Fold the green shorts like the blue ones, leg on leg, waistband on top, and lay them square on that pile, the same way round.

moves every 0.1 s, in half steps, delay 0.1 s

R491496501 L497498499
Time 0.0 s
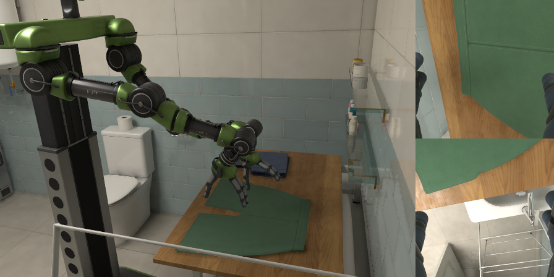C521 R509660530500600500591500458126t500425646i512574647m488574647e447569540 L550678591543588480420548537126t500575645i512426647m488426647e461619632

B499502497
B495507490
B491515479
B486523468
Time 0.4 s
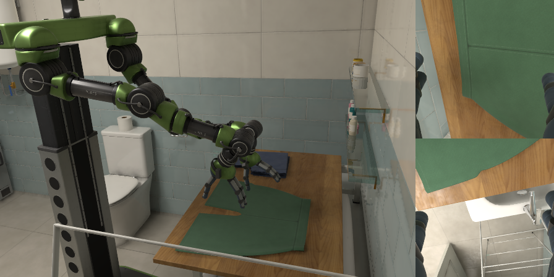C521 R504661528499600501589501454126t500425646i512574647m488574647e444569541 L548679586542588478422548541126t500575645i512426647m488426647e461619633

L495496508 B482530458
R492494510 B479536450
B476542442
B473547435
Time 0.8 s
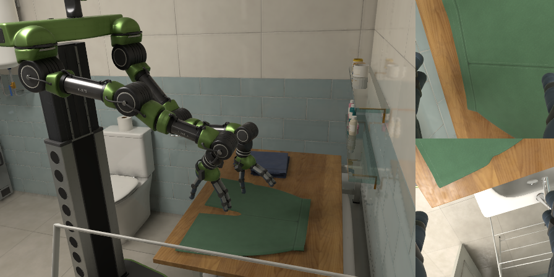C521 R487660526500600500580501440126t500425646i512574647m488574647e430570547 L539678577538588471430548553126t500575645i512426647m488426647e461619636

B471551429
B471554425
B470556423
B469557421
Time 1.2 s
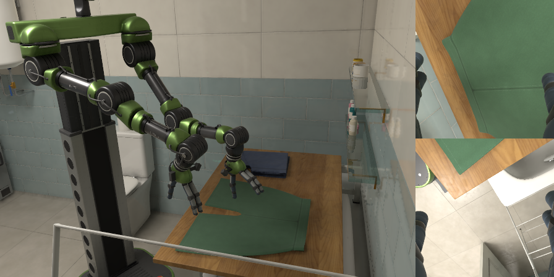C521 R465660527500600500567501425126t500425646i512574647m488574647e412571560 L527678566532588464442548566126t500575645i512426647m488426647e462619639

B468557421
L499498503 B469556422
B470554426
B472551430
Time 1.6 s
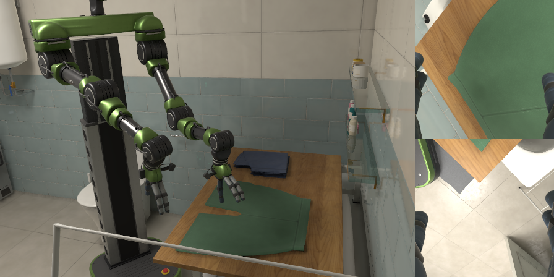C521 R438660534500600500545501411126t500425646i512574647m488574647e397571578 L508678557521588457460548578126t500575645i512426647m488426647e464619643

B474546436
B477541442
B480535451
B483529460
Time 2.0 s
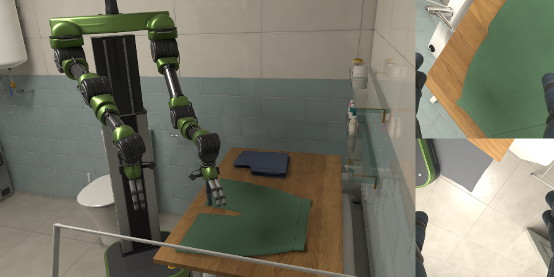C521 R423660543500600500530501405126t500425646i512574647m488574647e388571594 L495678553514588454474548584126t500575645i512426647m488426647e466619646

B487522469
B491514479
B496506490
hold
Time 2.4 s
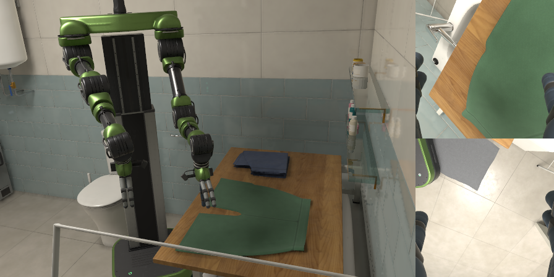C521 R418660546500600500525500403126t500425646i512574647m488574647e385571600 L491678552511588454478548585126t500575645i512426647m488426647e466619647

hold
hold
hold
hold
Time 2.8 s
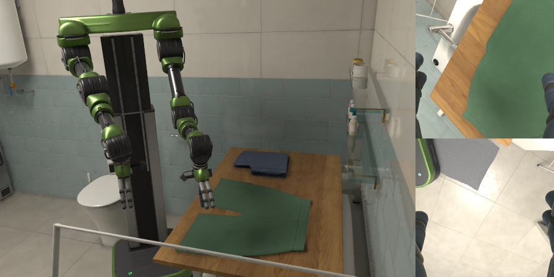C521 R417661545500600501525501403126t500425646i512574647m488574647e385571599 L490678551512588454479548585126t500575645i512426647m488426647e466619647

hold
hold
hold
hold
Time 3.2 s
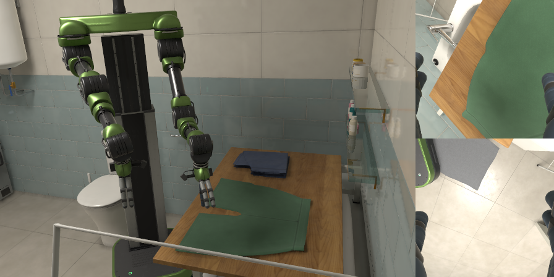C521 R418660545500600501525501403126t500425646i512574647m488574647e386571600 L491678552512588454478548585126t500575645i512426647m488426647e466619647

Rt500506500i500494500m500494500 L521492504498490501500t500494500i500506500m500506500
Rt500512500i500488500m500488500 L544488506497480502500t500488500i500512500m500512500
Rt500511500i500489500m500489500 L564482508497472502500t500488500i500512500m500512500
Rt500511499i500490499m500490499 L575480511497468502500t500489500i500511500m500511500
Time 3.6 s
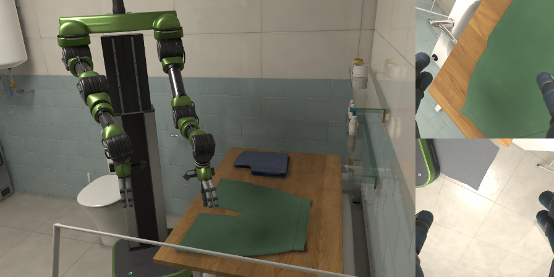C521 R417660545500600501525501403110t500436646i512563647m488563647e386570600 L496677552515587454471548583110t500564646i512437647m488437647e469619647

Rt500511499i500489499m500489499 L580480512497466502500t500489500i500511500m500511500
Rt500511500i500489500m500489500 L581480514495464503500t500489500i500511500m500511500
Rt500512500i500488500m500488500 L583480517495462503500t500489500i500511500m500511500
Rt500513500i500487500m500487500 L585478521495462503500t500489500i500511500m500511500
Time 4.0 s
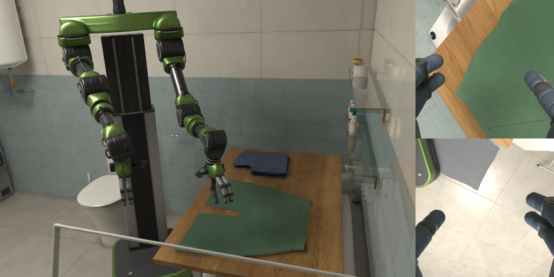C521 R418660545500600501525501403079t500451646i512548647m488548647e386571600 L511674554523587456453550573081t500550646i512452647m488452647e474617647

Rt500512500i500488500m500488500 L589476523495460503500t500489500i500511500m500511500
Rt500503500i500498500m500498500 L591474526495460503500t500489500i500511500m500511500
Rt500512498i500491499m500491499 L594474531496458505500t500493499i500505499m500505499
Rt500501500i500499500m500499500 L595476536496458505500t500498500i500502500m500502500
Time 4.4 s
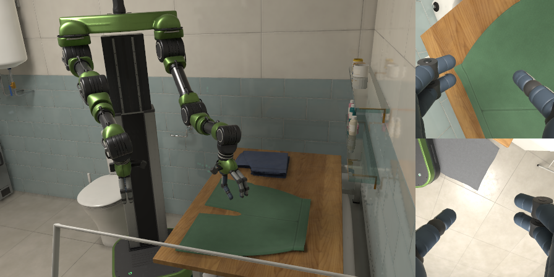C521 R418660545500600501525501403058t500463645i512538646m488538646e386570600 L526670558530586460437550559059t500538645i512462646m488462646e480615647

Rt500512498i500490499m500490499 L595476540496456505500t500494499i500505499m500505499
Rt500499501i500499501m500499501 L594474543496454505500t500484497i500513498m500513498
Rt500508499i500494499m500494499 L595474548496454505500t500496500i500503500m500503500
Rt500496501i500502500m500502500 L594474550495454508500t500505501i500497501m500497501
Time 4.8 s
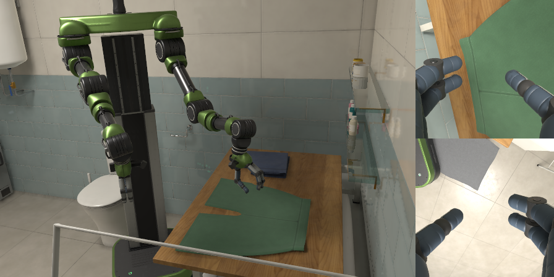C521 R418660545500600501525501403048t500468645i512533646m488533646e386570600 L542667564537587466423549541044t500530645i512469646m488469646e487613649

L594474555495452508500
L595472556495452508500
L594472562495452508500
L593472567495452508500
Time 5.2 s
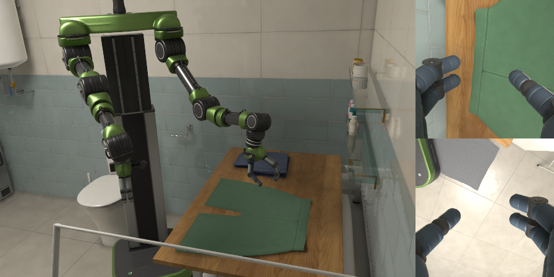C521 R418660545500600501525501403055t500463645i512536646m488536646e386570600 L556664572540588473414546521055t500536646i512465647m488465647e495610652

L590472571495450508500
L590470574496450509500
L585472577496450509500
L584472580496452509500
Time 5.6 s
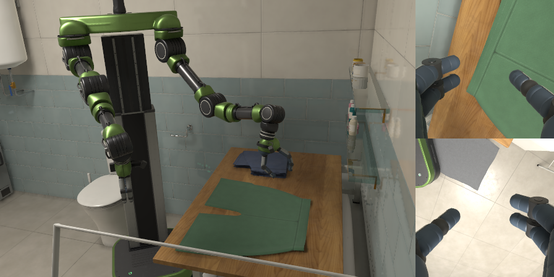C521 R418660545500600501525501403055t500463645i512536646m488536646e386570599 L571660583542589483409542495055t500537646i512465647m488465647e503608656

L581470582496452509500
L577470584495450510500
L572470587495450510500
L570470588495452510500
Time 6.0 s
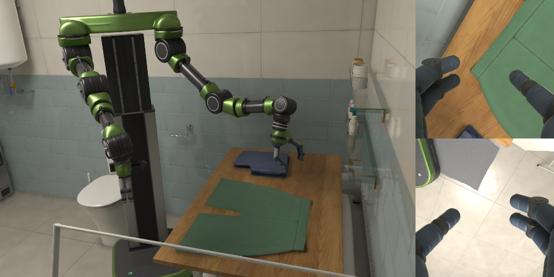C521 R418660545500600501525501403055t500463645i512536646m488536646e385571599 L586655597539592493413535466055t500537646i512465647m488465647e510605661

L567470590496452512500
L562470591496452512500
L558470591494452513500
L556470592494454513500
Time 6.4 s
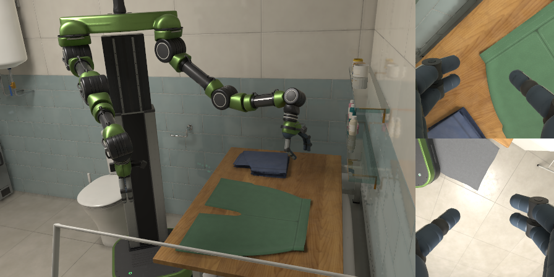C521 R418660545500600501525501403055t500463645i512536646m488536646e385571599 L595651610535594500421529446055t500537646i512465647m488465647e517602666

L552470593494454513500
L549470592494456513500
L544470591494456513500
L541470590494458513500
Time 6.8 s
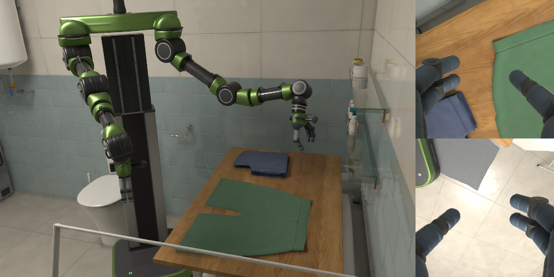C521 R418660545500600501525501403055t500463645i512536646m488536646e385571599 L605646626526597504437520425055t500537646i512465647m488465647e523599673

L537472588494458513500
L534470587493460511500
L532470586493460511500
L528470584493462511500
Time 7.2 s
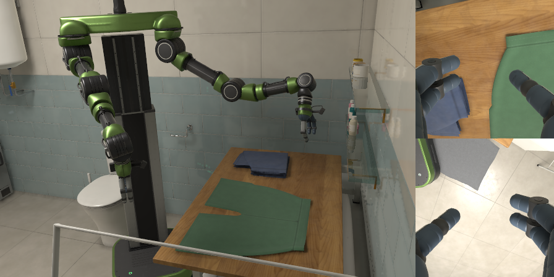C521 R418660545500600501525501403055t500463645i512536646m488536646e385571599 L611642639518598506454513412055t500537646i512465647m488465647e527597680

L525472583493462511500
L523472580494464513500
L519472577493466511500
L518470576493466511500
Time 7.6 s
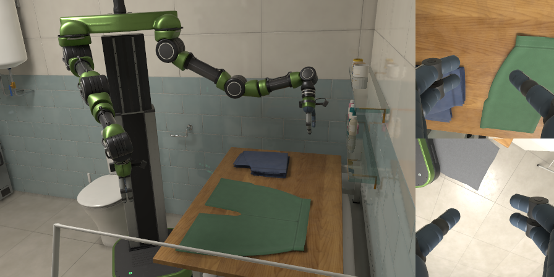C521 R418660545500600501525501403055t500463645i512536646m488536646e385571599 L615638652510599505472508404055t500537646i512465647m488465647e531594687

L514472573493468511500
L512472570493468511500
L511474568493470511500
L510474562492474510500
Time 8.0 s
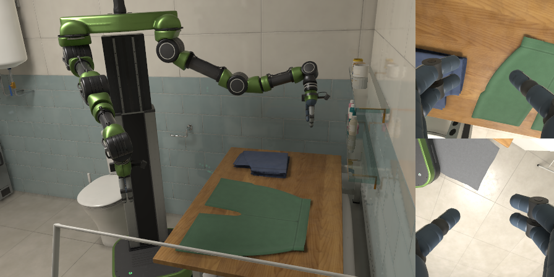C521 R418660545500600501525501403055t500463645i512536646m488536646e385571599 L617635661503600502486503401055t500537646i512465647m488465647e533592693

L507480545495482508500
hold
L496494509498496501500
hold
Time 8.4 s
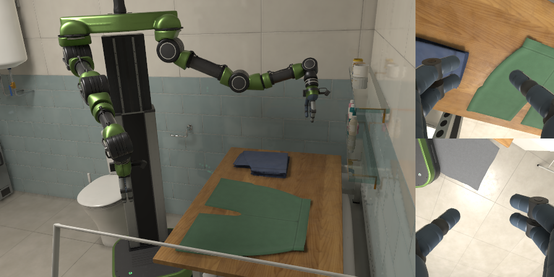C521 R418660545500600501525501403055t500463645i512536646m488536646e385571599 L619633667500600500494500400055t500537646i512465647m488465647e535591697

L497498502
hold
hold
hold
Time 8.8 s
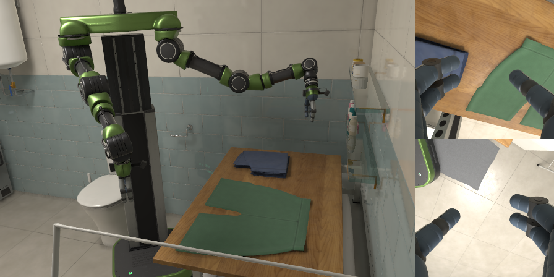C521 R418660545500600501525501403055t500463645i512536646m488536646e385571599 L619633667500600500494500400055t500537646i512465647m488465647e535591697

hold
L494496501
L492496502
L493494504
hold
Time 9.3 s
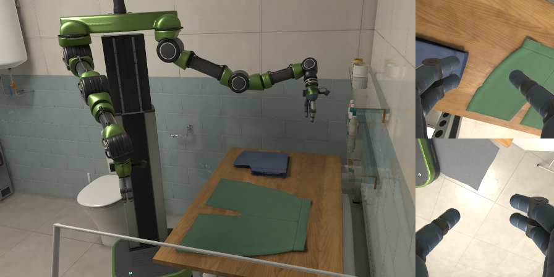C521 R418660545500600501525501403055t500463645i512536646m488536646e385571599 L618633667500600500494500400055t500537646i512465647m488465647e534592697

L495496503
hold
hold
hold
hold
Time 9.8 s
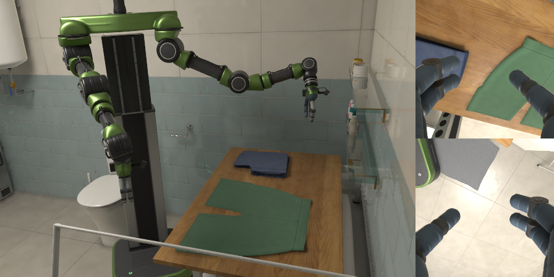C521 R418660545500600501525501403055t500463645i512536646m488536646e385571599 L618633667500600500494500400055t500537646i512465647m488465647e534592697

R501498506
R517498508496502500500
R541500513490506504500
R568500519484512505500
R599502531477516505500
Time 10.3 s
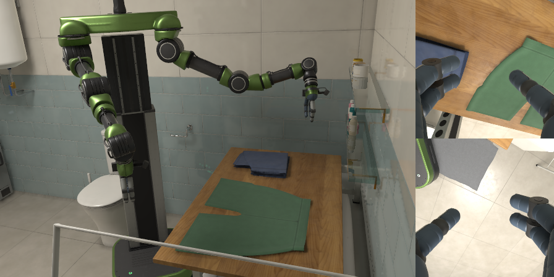C521 R423661546498600497522497402055t500463645i512536646m488536646e388575602 L618633667500600500494500400055t500537646i512465647m488465647e534592697

R628500544474520504500e564528555
R654498563471526502500e574544567
R674496588469532500500e575560585
R689490617471538494500
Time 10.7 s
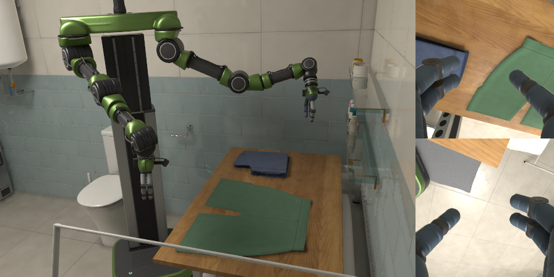C521 R443661551494599484512485402055t500463645i512536646m488536646e399580611 L618633667500600500494500400055t500537646i512465647m488465647e534592697

R696486648474542492500
R695482681480544486500
R687478714486546485500
R672478744496548482500
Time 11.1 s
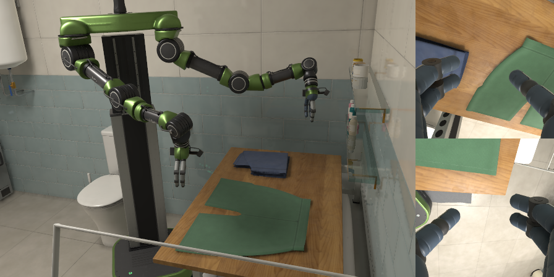C521 R475659573493596472489471405055t500463645i512536646m488536646e411590630 L618633667500600500494500400055t500537646i512465647m488465647e534592697

R653474765504548479500
R629474780511546479500
R601472785519544481500
R576470782526540484500
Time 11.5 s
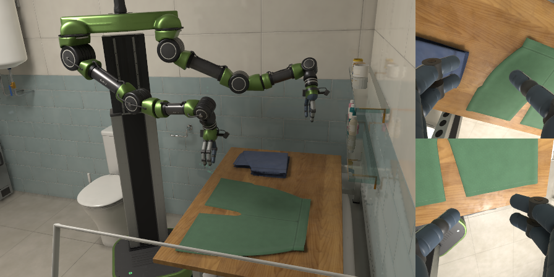C521 R501655614495596474462474411055t500463645i512536646m488536646e417600651 L618633667500600500494500400055t500537646i512465647m488465647e534592697

R552470768529534487500
R533470745530528491500
R515472713529522494500
R504474676526518496500
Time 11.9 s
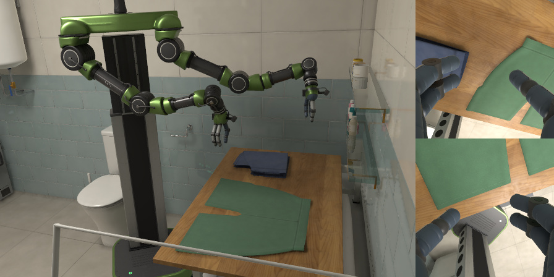C521 R511650660499600490443491418055t500463645i512536646m488536646e417607667 L618633667500600500494500400055t500537646i512465647m488465647e534592697

R497480633520514497500
R495486588513508499500
hold
R495496519
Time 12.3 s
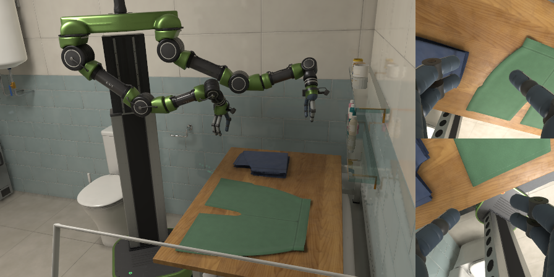C521 R512648677500600499439499421055t500463645i512536646m488536646e416609673 L618633667500600500494500400055t500537646i512465647m488465647e534592697

hold
hold
hold
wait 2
R495496503
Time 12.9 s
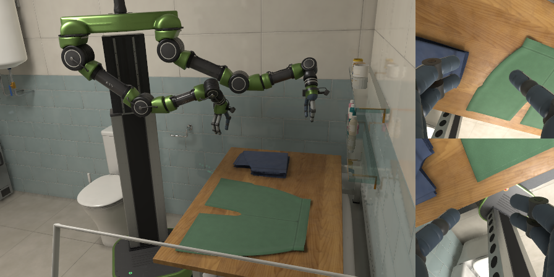C521 R511648678500600500439500421055t500463645i512536646m488536646e416610674 L618633667500600500494500400055t500537646i512465647m488465647e534592697

R493496504
hold
hold
hold
hold
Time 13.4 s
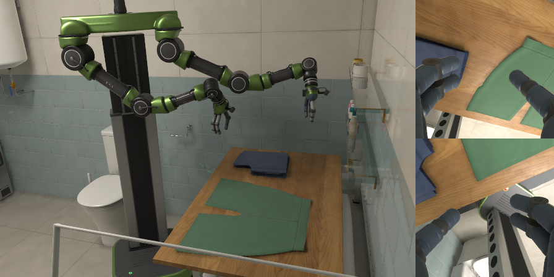C521 R511648679500600500439500421055t500463645i512536646m488536646e416610674 L618633667500600500494500400055t500537646i512465647m488465647e534592697

R496500500 L497498502
R496506500e503506498 L497504502e504500500
R496516500e503516498 L497514502e504510500
R498530501e504528500 L495528503e504524500
R498542501e504538500 L497540502e504536500
R498554501e504548500 L497552502e503546501
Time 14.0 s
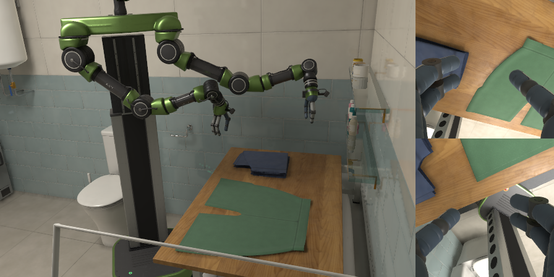C521 R511651678500600500439500421055t500463645i512536646m488536646e416614674 L618636667500600500494500400055t500537646i512465647m488465647e534596697

R497564502e502556499 L497564502e503552501
R497568502e502558499 L496568500e502554499
R497566502e502556499 L494566501e502554499
R497558502e503554501 L496558500e503550501
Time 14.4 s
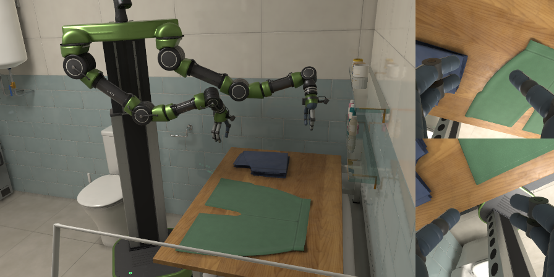C521 R511663678500600500439500421055t500463645i512536646m488536646e415624674 L618648667500600500494500400055t500537646i512465647m488465647e534606697

R497556502e503552501 L497554502e504548500
R497554502e503552501 L497552502e504548500
R498554501e504552500 L497552502e504548500
R498554501e504554500 L497554502e504550500
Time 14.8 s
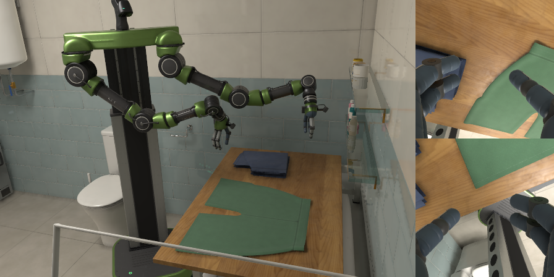C521 R511672679500600500439500421055t500463645i512536646m488536646e415633674 L618657667500600500494500400055t500537646i512465647m488465647e534615697

R498556501e504556500 L497556502e504552500
R497558502e503556501 L497556502e504554500
R497558502e502556499 L496556500e503554501
R497558502e502556499 L496556500e503552501
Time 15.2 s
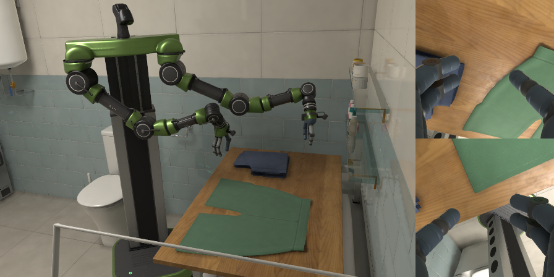C521 R511681679500600500439500421055t500463645i512536646m488536646e415642674 L618666667500600500494500400055t500537646i512465647m488465647e534624697

R497558502e502554499 L494556501e503552501
R498554501e503552501 L497552502e504548500
R498554501e504552500 L497554502e504550500
R498556501e504554500 L497554502e504550500
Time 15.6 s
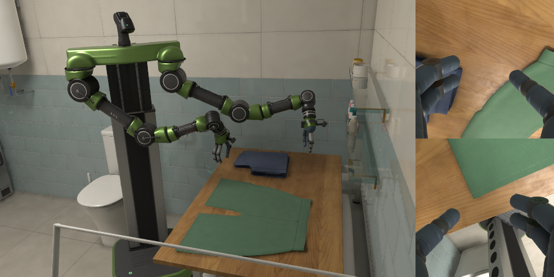C521 R511690679500600500439500421055t500463645i512536646m488536646e415651674 L618675667500600500494500400055t500537646i512465647m488465647e534633697

R496556500e502556499 L497556502e503552501
R496556500e502556499 L497554502e503552501
R497556502e502556499 L497556502e503552501
R498554501e504554500 L497552502e504552500
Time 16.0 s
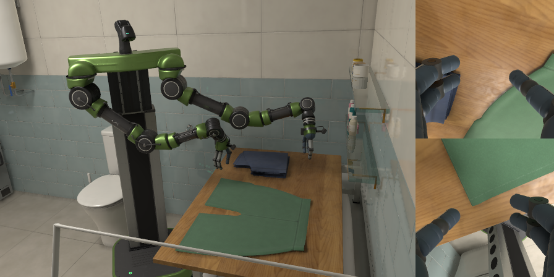C521 R511699678500600500439500421055t500463645i512536646m488536646e415661674 L618683667500600500494500400055t500537646i512465647m488465647e534643697

R498548501e504554500 L497546502e504550500
R498536501e504544500 L496536500e504540500
R497524502e504530500 L496524500e504526500
hold
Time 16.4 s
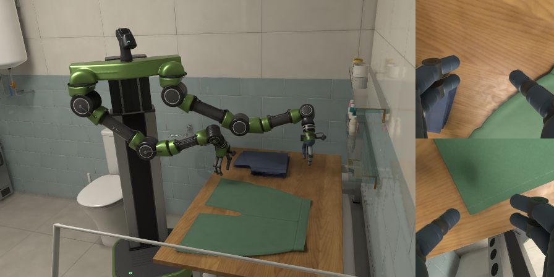C521 R511706678500600500439500421055t500463645i512536646m488536646e416669674 L618691667500600500494500400055t500537646i512465647m488465647e534651697

hold
hold
hold
R498500501
L497498502
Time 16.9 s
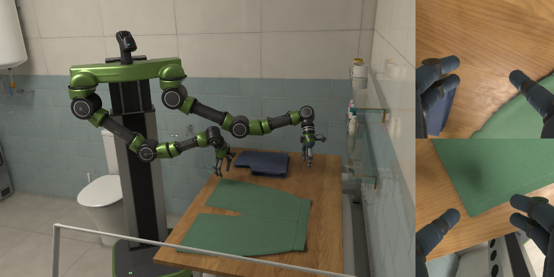C521 R511707679500600500439500421055t500463645i512536646m488536646e416670674 L618692667500600500494500400055t500537646i512465647m488465647e534651697

hold
R497500499
R497504499
R499510498501502497500
R499514498
R499514498
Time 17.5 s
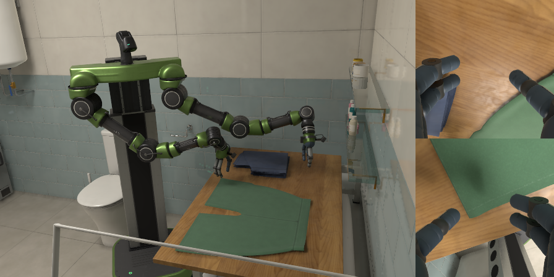C521 R511709678500600500438500421055t500463645i512536646m488536646e415670674 L618692667500600500494500400055t500537646i512465647m488465647e534651697

R501512497
R501514497
R501514497
R499514498
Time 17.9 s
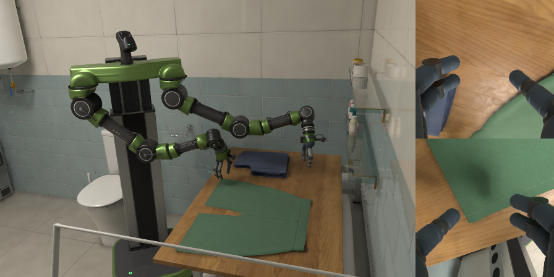C521 R511711678501600500438501422055t500463645i512536646m488536646e415670673 L618692667500600500494500400055t500537646i512465647m488465647e534651697

R499512498
R499514498
R501514497
R500514496
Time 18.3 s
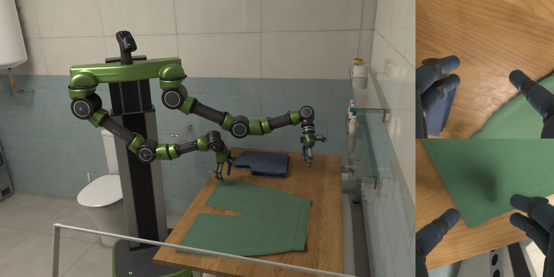C521 R512713677501600500438501422055t500463645i512536646m488536646e415670673 L618692667500600500494500400055t500537646i512465647m488465647e534651697

R500512496
R499512498
R499512498
R500510500
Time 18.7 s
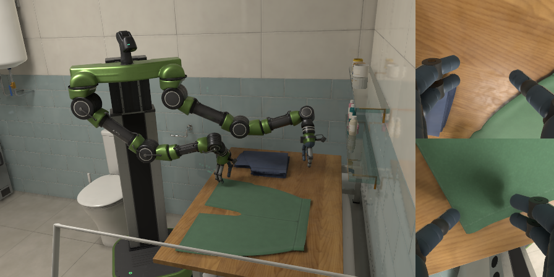C521 R512716677500600500438501422055t500463645i512536646m488536646e415670673 L618692667500600500494500400055t500537646i512465647m488465647e534651697

R498508501
R498506501
R497506502
R497506502
